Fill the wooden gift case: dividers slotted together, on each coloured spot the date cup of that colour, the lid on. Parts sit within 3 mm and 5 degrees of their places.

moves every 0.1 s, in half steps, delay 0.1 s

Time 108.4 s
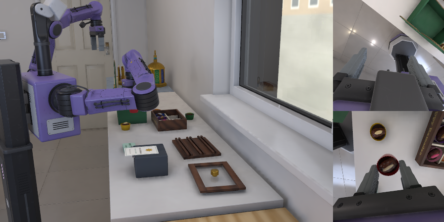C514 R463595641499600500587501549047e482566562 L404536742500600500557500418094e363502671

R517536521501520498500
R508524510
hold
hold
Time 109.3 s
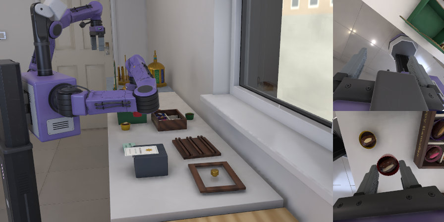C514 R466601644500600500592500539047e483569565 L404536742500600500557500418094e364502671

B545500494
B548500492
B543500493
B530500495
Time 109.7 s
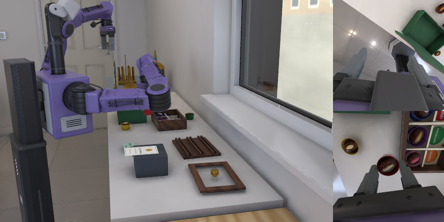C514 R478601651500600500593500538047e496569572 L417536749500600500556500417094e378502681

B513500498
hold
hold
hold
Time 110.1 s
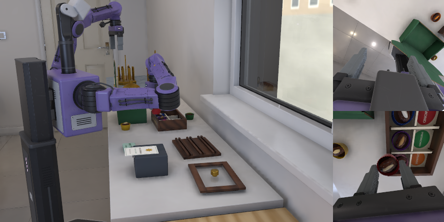C514 R488601655500600500593500536047e502569576 L428537755500600500555500416094e385502685

hold
hold
hold
hold
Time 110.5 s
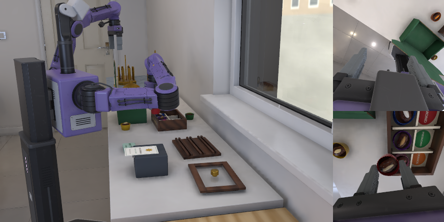C514 R487601655500600500593500537047e502569576 L427537754500600500555500417094e385502685

hold
hold
R501500503500502500500
R505500509500508500500
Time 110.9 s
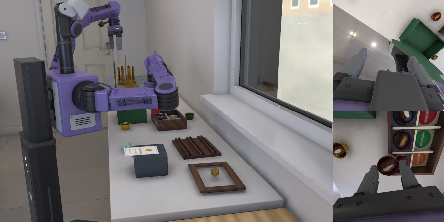C514 R487601655500600500593500537047e502569576 L427536754500600500555500417094e385502685

R510500518500516500500
R519502531500528500500
R527504543500538500500
R532504552500546500500
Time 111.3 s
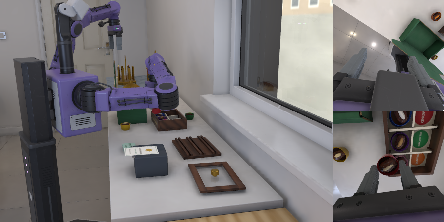C514 R488601657500600500595500530047e502569578 L427536754500600500555500417094e385502685

R533504554500548500500
R532504556501550498500
R533504554501550498500
R533504554501550498500
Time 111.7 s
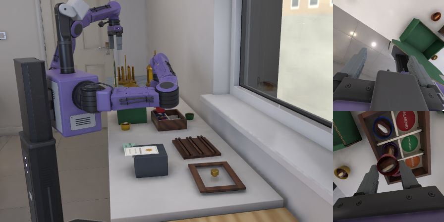C514 R493602665500600500600500505047e502570585 L427536754500600500555500417094e385502685

R533504554500550500500
R532504556500550500500
R532504556500550500500
R533504554501550498500
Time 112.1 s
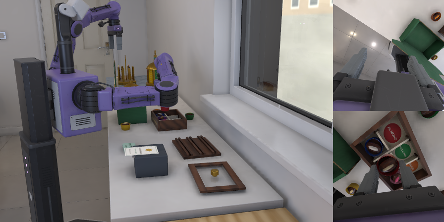C514 R498602674500600500598500478047e501570594 L427536754500600500555500417094e385502685

R532504552501548498500
R528504545503540499500e491510544
R521502536503532499500e490510537
hold
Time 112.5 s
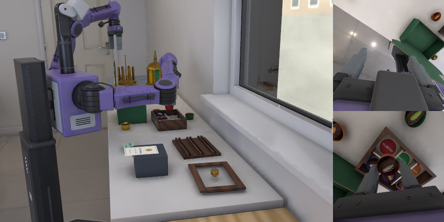C514 R503603682500600500589500453047e499570602 L427536754500600500555500417094e385502685

R506500511500510500500
hold
hold
R500500500
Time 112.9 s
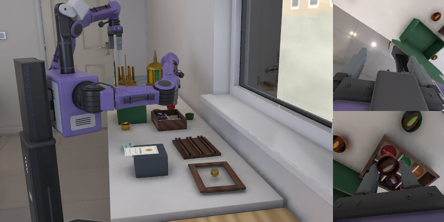C514 R505603685500600500584500446047e499571605 L427536754500600500555500417094e385503685

hold
R501502498
R501514498
R503530499
R503542499
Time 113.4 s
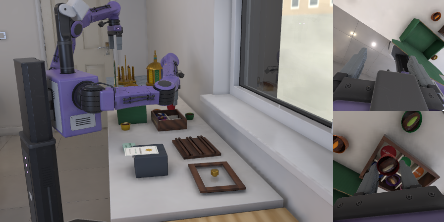C514 R505604685500600500584500446047e499571605 L427536754500600500555500417094e385503685

R501548498
R500552500
R500550500
R500542500
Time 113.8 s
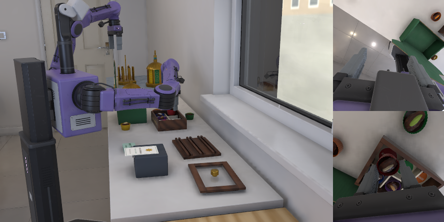C514 R505612685500600500584500446047e499576604 L427536754500600500555500417094e385503685

R500530500
hold
R500508500501500498503
hold
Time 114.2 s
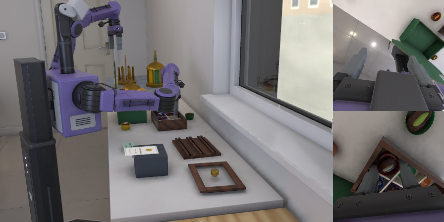C514 R505616685500600500584500446047e499579603 L427536754500600500555500417094e385503685

R500496500
R501478498
R503458499
R512444503500496500500
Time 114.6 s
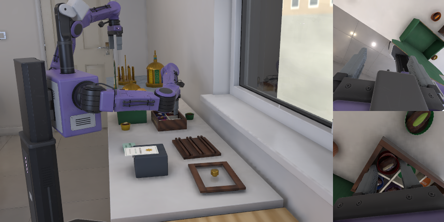C514 R505615685500600500584500446050e499579603 L427536754500600500555500417094e385503685

R524440506500488500500
R527452508500476500500
R525470507500464500505
R519486506500454500500
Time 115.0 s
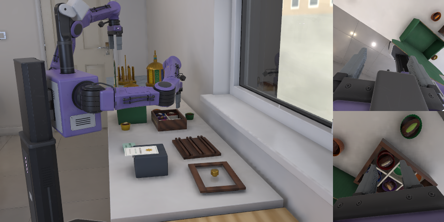C514 R509607686500600500588500452050e499573605 L427536754500600500555500417094e385503685

R517492506500450500500
R515494505500448500500
R518496504500448500500
R518496504500448500500e498492505
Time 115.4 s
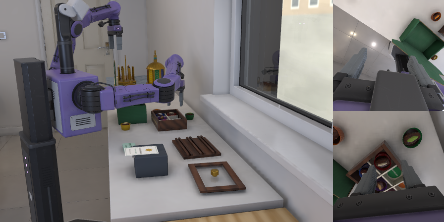C514 R511605687500600500597500478055e498569606 L427536754500600500555500417094e385503685

R520496505502448501500
R521498507502448501500
R521498507500448500500
R523498508500448500500
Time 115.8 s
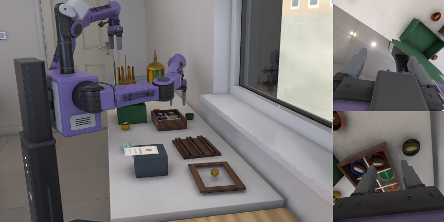C514 R514605688500600501600500506055e498568607 L427536754500600500555500417094e385502685

R524498506500448500500
R525500507500448500500
R524500506500448500500
R524502506500448500500
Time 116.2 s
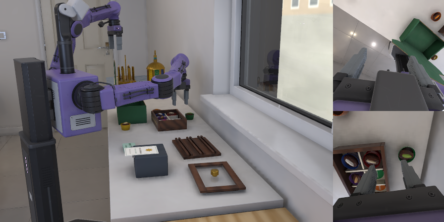C514 R518605689499600500594500534055e497565609 L427536754500600500555500417094e385502685

R524500506501448498500
R522502505501448498500
R520502505500448500500
R519504506500448500500
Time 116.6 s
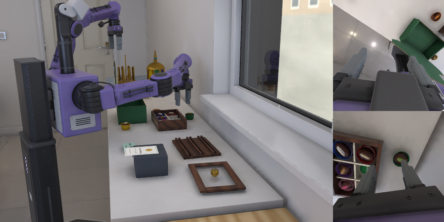C514 R522605690500600500581500559055e496563611 L427536754500600500555500417094e385502685

R519504506500448500500
R517504506500448500500
R516504503500448500500
R516504503500448500500
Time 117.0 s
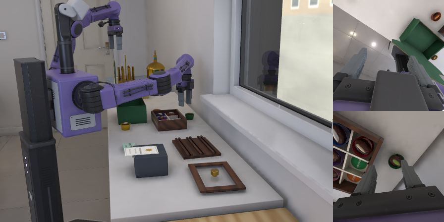C514 R525606691500600500561500579055e495562613 L427536754500600500555500417094e385502685

R516508503500448500500
R522518505500448500500
R525528507500450500500
R523534508500456500500
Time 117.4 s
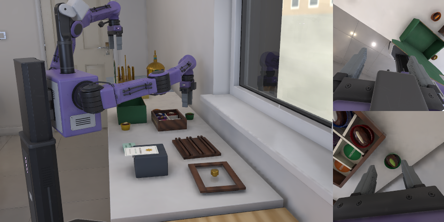C514 R527607691499600500536500593055e494562615 L427536754500600500555500417094e385502685

R515532505500466500500
R507522503
hold
R500504500501496498500
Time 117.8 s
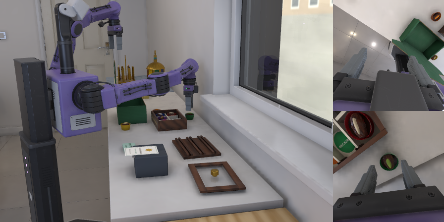C514 R530612692499600500519501598055e493564618 L427536754500600500555500417094e385502685

hold
hold
hold
R502512501
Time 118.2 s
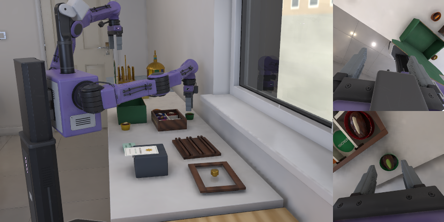C514 R530612692500600500518500598055e493564617 L427536754500600500555500417094e385502685

R501524503
R501534503
R499536502
R500530500
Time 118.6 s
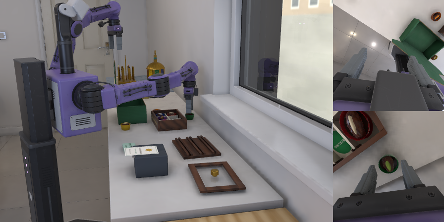C514 R530616692500600500518500598055e493565617 L427536754500600500555500417094e385502685

R500522500
hold
hold
hold
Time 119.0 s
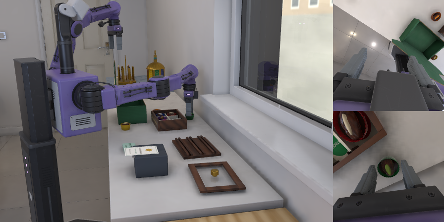C514 R530619692500600500518500598055e493567617 L427536754500600500555500417094e385502685

R500500500502500501497
R500500500502500501496
hold
R500500500500500500497
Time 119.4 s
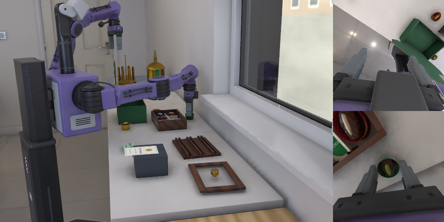C514 R530620692500600500518500598051e493568617 L427536754500600500555500417094e385502685

hold
R498500499500500500497
hold
hold
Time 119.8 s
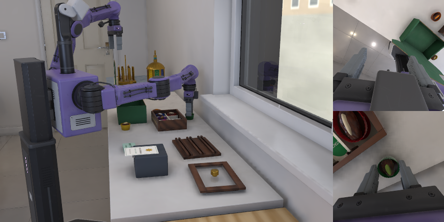C514 R530620693500600500518500598047e493568617 L427536754500600500555500417094e385502685

R501496498
R500482500
R500460500e498484505
R496432498e498474505
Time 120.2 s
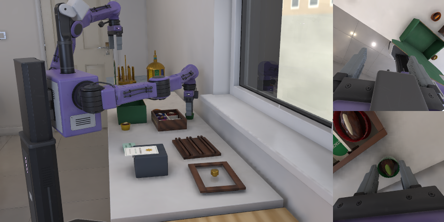C514 R530618692500600501518500598047e493567617 L427536754500600500555500417094e385502685

R493412492500498500500e499460497
R479410478500490500500
R463422461500480500500
R445452442497470501500
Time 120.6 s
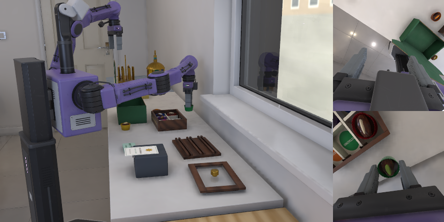C514 R528606691500600501516499599047e493562616 L427536754500600500555500417094e385502685

R432478428497462501500
R422498419499456502500
R421506416499456502500
R430508427499462502500
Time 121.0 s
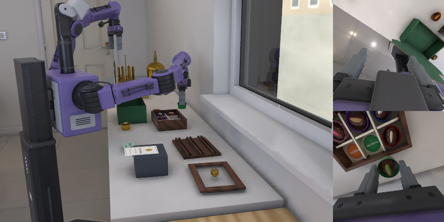C514 R518602680500600500496500600047e498559602 L427536754500600500555500417094e385502685

R443508441499470502500
R464506464499480502500
hold
hold
